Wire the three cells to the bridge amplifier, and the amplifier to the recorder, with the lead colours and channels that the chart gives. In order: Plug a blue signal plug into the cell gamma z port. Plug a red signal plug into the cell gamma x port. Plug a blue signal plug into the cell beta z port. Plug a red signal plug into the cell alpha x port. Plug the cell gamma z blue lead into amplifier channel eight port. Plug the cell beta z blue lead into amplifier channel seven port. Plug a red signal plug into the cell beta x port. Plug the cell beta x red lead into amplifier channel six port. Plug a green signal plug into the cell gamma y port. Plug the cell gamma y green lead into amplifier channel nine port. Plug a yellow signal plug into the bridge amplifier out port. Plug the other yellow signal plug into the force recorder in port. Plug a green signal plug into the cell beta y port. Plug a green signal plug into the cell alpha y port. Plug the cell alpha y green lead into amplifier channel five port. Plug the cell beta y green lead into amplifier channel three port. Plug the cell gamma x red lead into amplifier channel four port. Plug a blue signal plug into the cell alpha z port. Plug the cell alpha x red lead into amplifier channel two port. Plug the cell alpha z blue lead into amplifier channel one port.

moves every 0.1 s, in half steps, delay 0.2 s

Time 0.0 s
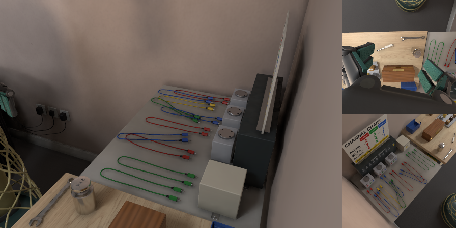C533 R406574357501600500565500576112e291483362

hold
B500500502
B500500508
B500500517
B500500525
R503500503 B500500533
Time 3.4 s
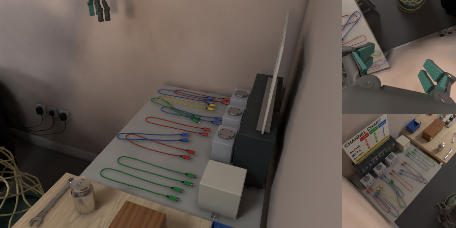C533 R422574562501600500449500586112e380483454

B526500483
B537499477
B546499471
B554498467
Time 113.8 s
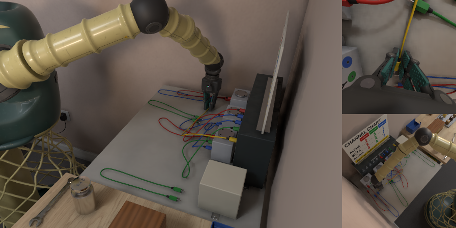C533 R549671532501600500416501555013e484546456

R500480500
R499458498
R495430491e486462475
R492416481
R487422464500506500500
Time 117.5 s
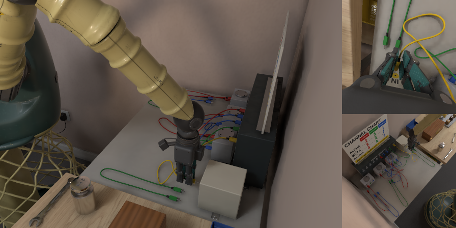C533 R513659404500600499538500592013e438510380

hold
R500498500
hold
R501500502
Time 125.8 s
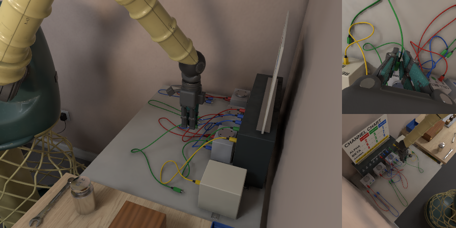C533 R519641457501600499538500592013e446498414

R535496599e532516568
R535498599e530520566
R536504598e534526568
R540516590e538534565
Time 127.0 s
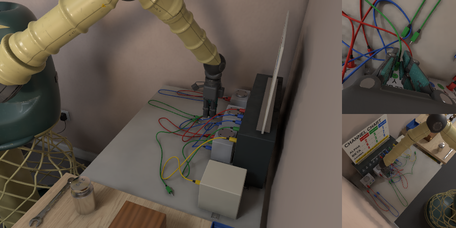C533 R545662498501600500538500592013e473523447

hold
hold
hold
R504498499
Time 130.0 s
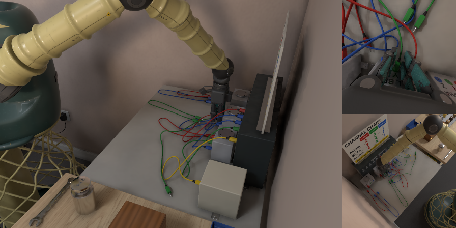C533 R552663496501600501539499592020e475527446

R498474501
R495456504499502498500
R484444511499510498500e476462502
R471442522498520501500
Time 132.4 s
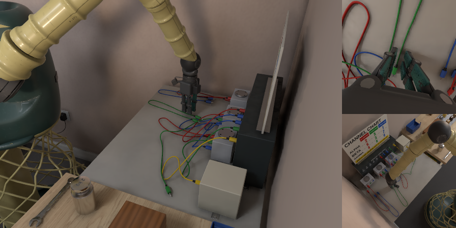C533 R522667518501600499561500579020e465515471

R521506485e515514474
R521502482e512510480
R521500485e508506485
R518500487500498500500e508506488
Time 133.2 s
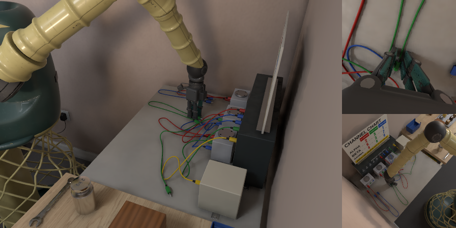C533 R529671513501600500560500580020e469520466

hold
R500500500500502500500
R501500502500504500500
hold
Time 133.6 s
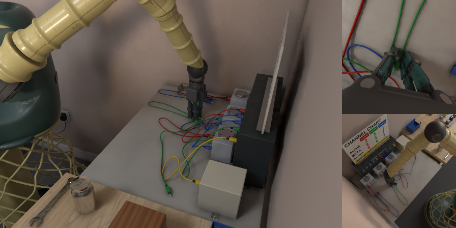C533 R529671513501600499560500580020e469520466

R501502502500502500500
hold
hold
R500500500500502500480
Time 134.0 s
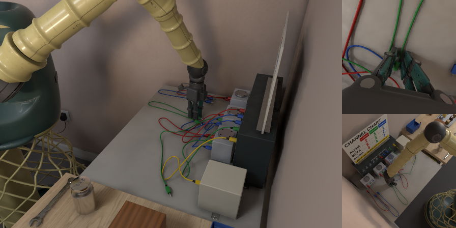C533 R529671513501600500561500579020e469520466

hold
hold
hold
hold
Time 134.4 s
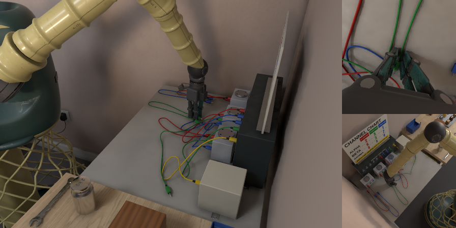C533 R529671513501600500562500578013e470520466

hold
hold
R494484505
R491466511500498500500
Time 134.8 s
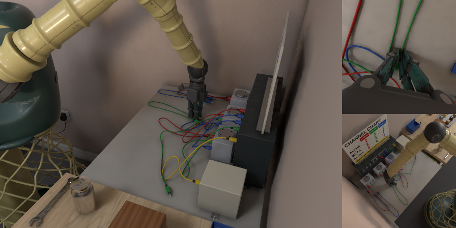C533 R529671513501600500562500578013e470520466

R503444516500496500500
R524434525500494500500
R553454544500486500500
R575484562500478500500e532548512
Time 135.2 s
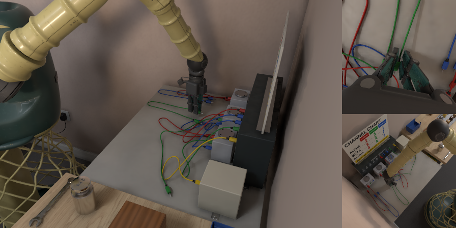C533 R531660517501600500560500580013e466515466

R587500573500476500500e542568522
R587504571502478499500e540572529
R580508560502478499500e537574531
R576518546502482499500e533576527
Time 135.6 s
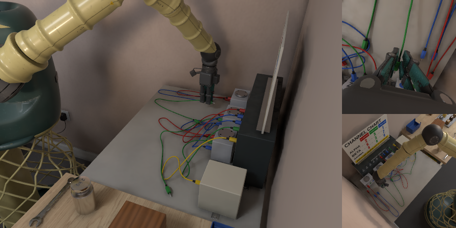C533 R548658530500600500546500589013e474528470

R558526524502490499500e526560518
R538528504500496497500e516540507
R519514497e507518502
R504504499
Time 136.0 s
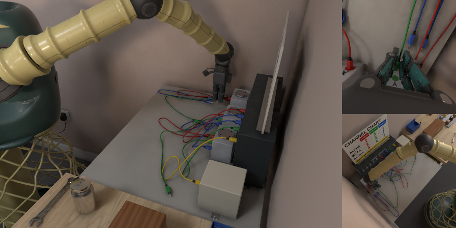C533 R560662536500600500539500592013e479540474

hold
hold
hold
R502500499
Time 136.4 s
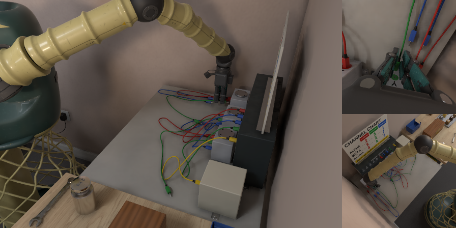C533 R561663536501600500538500592013e480542474

R506500500
R510500502
R511498504
R511498501
R510498499
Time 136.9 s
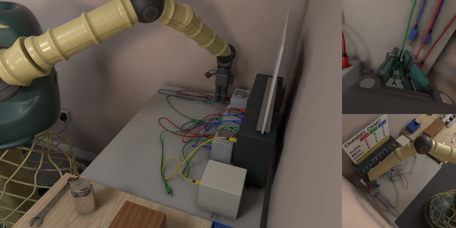C533 R562664536501600500538500592013e480543475

R510500497
R510500497
R510500497
R512500495
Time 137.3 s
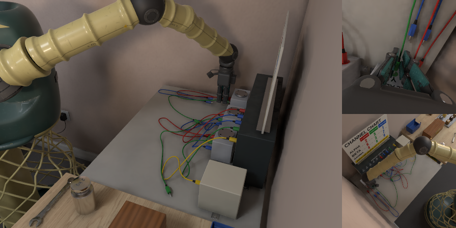C533 R565663536501600500538500592013e481545475

R513500494
R513500494
R513500494
R518500493
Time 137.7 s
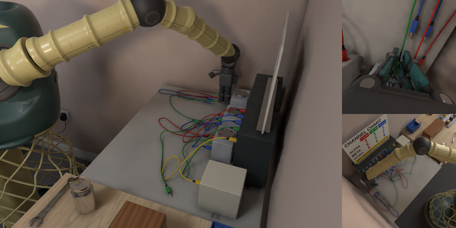C533 R566663535500600500538500592013e482546475

R518500493
hold
R507500496500500497500
R504500499
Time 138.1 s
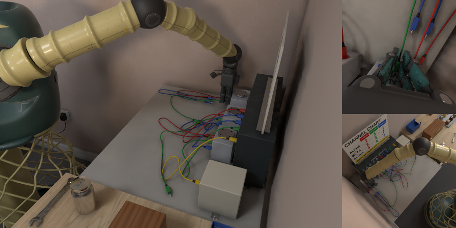C533 R568663535500600500538500592013e482547474

R500500500
R498500501
hold
hold
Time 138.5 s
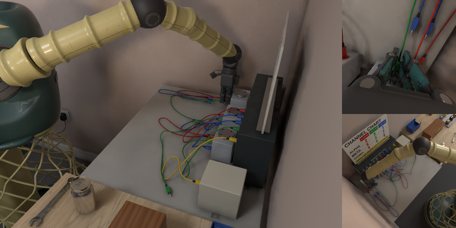C533 R568663534501600500538500592013e482547474

R499500498500500500510
R499500498500500500507
hold
hold
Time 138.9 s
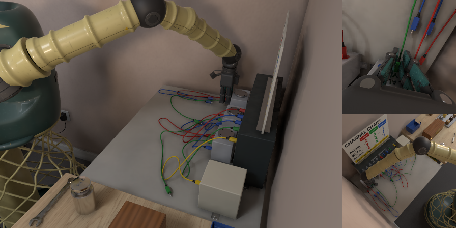C533 R568663534501600500538499592019e482546474

R500492503
R498478501
R495458497
R484438487500502500500
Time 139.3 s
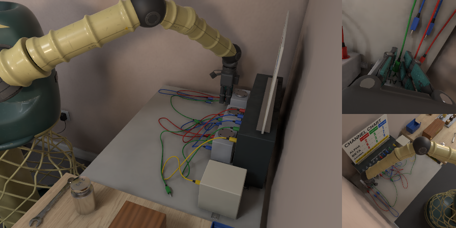C533 R568662535501600500538500592020e482546474

R469436474500508500500e477436467
R448454455500516500500
R432476439500522500500
R424486433498524501500
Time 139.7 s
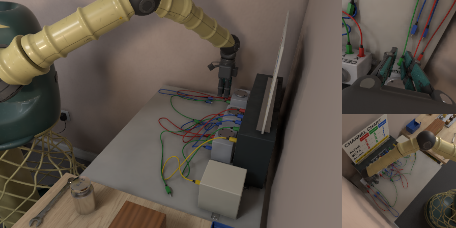C533 R561650529502600500544499590020e476532468

R423486434500524503500
R421486433500524503500e461432457
R424488433498522501500e461438460
R428490438498520501500
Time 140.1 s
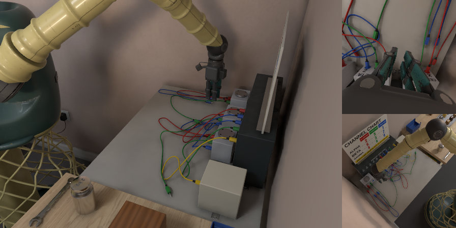C533 R547647517502600500557499582020e469519462

R436492447498518501500
R453494461498514501500
R471496475500508503500
R488498489500504503500
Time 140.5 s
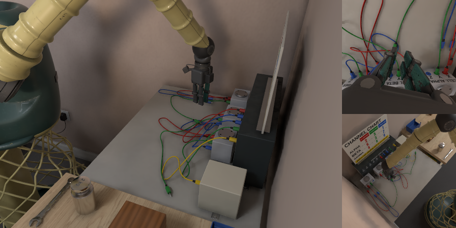C533 R531645504502600500569499572020e459505455

hold
hold
hold
R491510508
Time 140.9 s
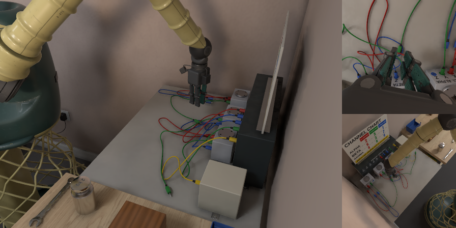C533 R530645502501600500570500571020e458504454

R482524518500498500497
R469540532
R460554539500498500497e508516540
R460568537e515526545
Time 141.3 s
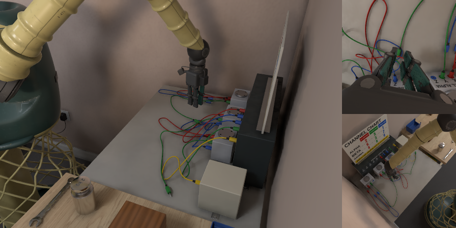C533 R526650506501600500570500572017e459505458

R469572529e521532543
R480568517e523534533
R494554505
R500538500
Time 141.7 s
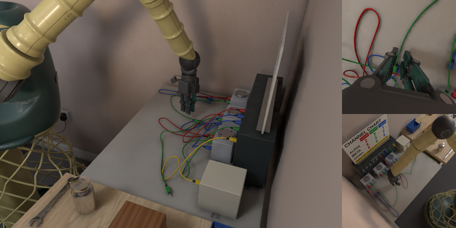C533 R520663512501600500569500572016e462510465

R500524500
R498512501
hold
R500500500500500500492
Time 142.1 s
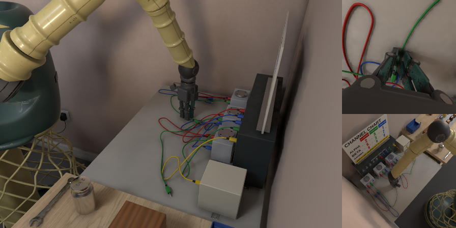C533 R520671512501600500569500572016e465515469

R500500500500500500484
hold
hold
hold
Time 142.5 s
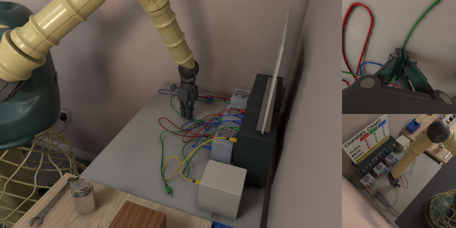C533 R520671512501600500569500572003e466515469

hold
R498486501
R495472504
R491466508
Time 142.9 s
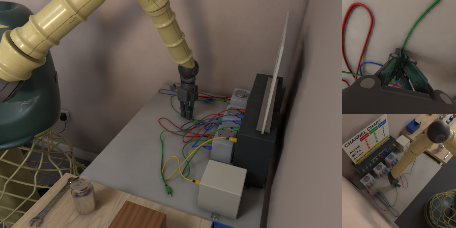C533 R520671513501600500569500572003e466515469

R486470512
R477482520
R471494528
R465500533e487492525
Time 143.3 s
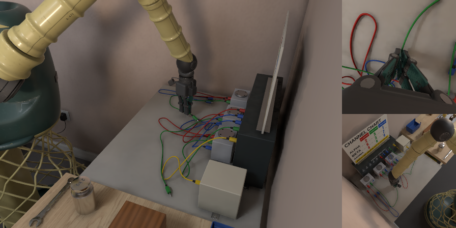C533 R517664514501600500569499572003e462511469

R463502534e487494525
R465502533e487494527
R465504530e487494527
R470512526e494500526
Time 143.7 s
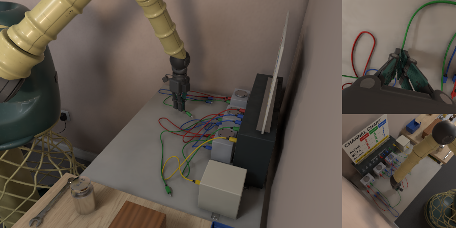C533 R510665521501600500569500572003e459509474

R480520520e500510524
R491526511e506514519
R495526504e509516511
R498516501
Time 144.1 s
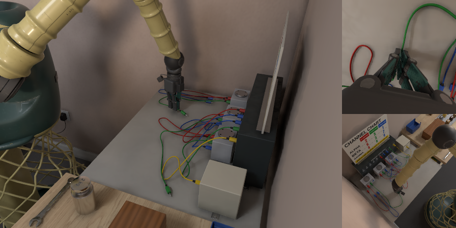C533 R505668527501600500569500572003e458510481

hold
hold
hold
hold
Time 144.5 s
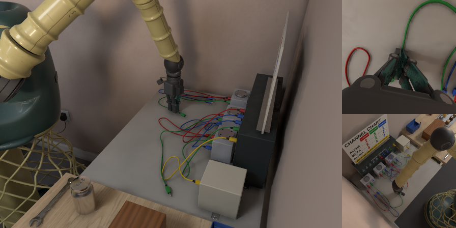C533 R505671527501600500569500572003e459512482

R500500500500500500516
hold
hold
hold
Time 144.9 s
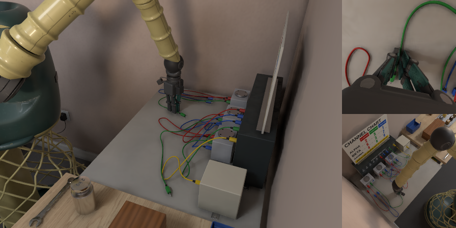C533 R505671527501600500569500572020e459512482

R500496500
R502484499
R508468493
R521450479
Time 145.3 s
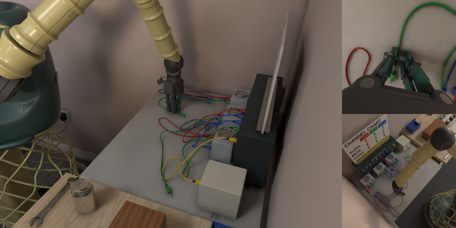C533 R505670527501600500569500572020e459511482

R538442465
R552438453e498476433
R556442449e501482431
R556444449e501484436
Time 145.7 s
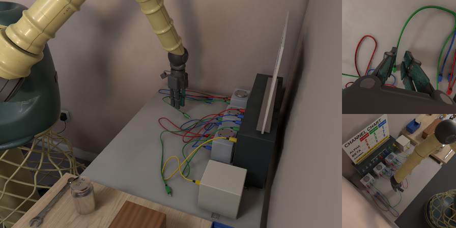C533 R512658520501600500569499572020e457505471

R550448454e498488446
R537460466e497492460
R526474478e498496476
R514488488499498498500e499496490
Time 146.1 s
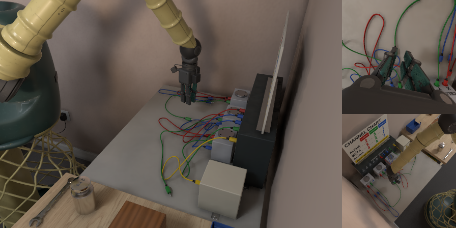C533 R522647510501600500569499572020e456503459

hold
hold
R498500501
R498500501
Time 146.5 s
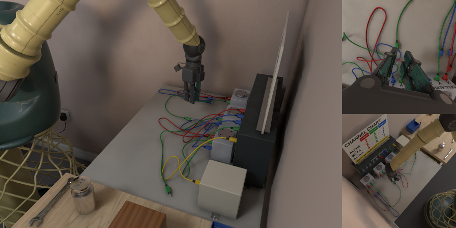C533 R524645508501600500569499573020e456502457

R494506502500496500500
R487514503500490500500
R480524504500482500500
R475532505500474500500
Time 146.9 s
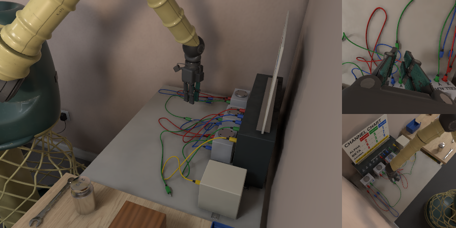C533 R523647509501600500566499575020e457503457

R471538506500470500500
R470542508500470500500
R471548506500474500500
R478554505500478500500e524528506
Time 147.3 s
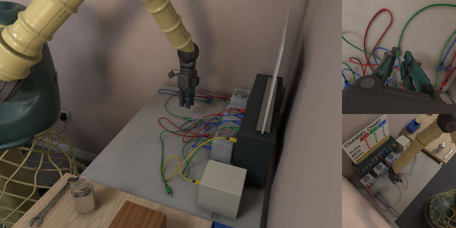C533 R517655510501600500549500587020e459506458

R487558503
R496556501
R501542502
R504526499
